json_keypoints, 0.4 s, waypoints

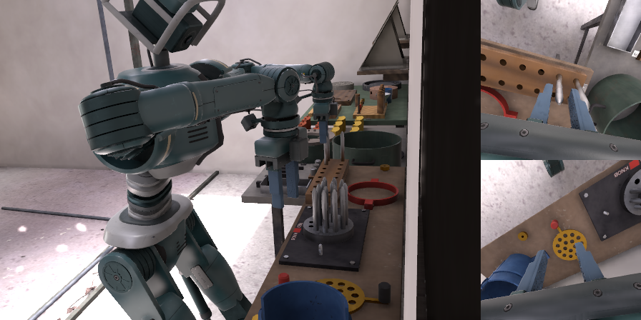R 374 -232 200, 1 0 -100, 30 95 0, 44. L 332 451 121, -1 2 -100, -4 100 2, 26. Base. Camera 585 -1039 540, -33 90 -30, 94 32 -8
{"right": {"points": [372.6, -232.5, 319.6, 364.1, -262.8, 199.5, 383.1, -201.9, 199.7]}, "left": {"points": [333.1, 448.3, 240.5, 331.3, 473.6, 121.0, 333.3, 427.7, 120.1]}, "base": [0.0, 0.0, 0.000]}

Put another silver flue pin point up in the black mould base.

{"left": {"points": [332.8, 448.7, 240.4, 331.8, 460.8, 120.6, 332.7, 440.8, 120.2]}}
